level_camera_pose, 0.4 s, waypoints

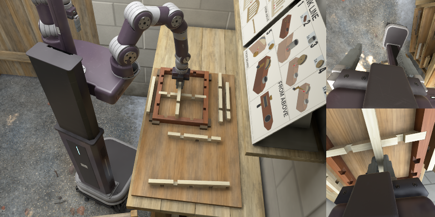R 118 1217 1137, 0 100 0, -99 0 11, 17. L -495 1001 1378, 0 100 1, 90 1 -44, 94. Base. Camera 1302, 2 78 62, 100 -2 0
R529804534500600500401500511017 L376750595500600501590501456094 B500500500

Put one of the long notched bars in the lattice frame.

R530808534499600500401499511000 L376750595500600501590500457094
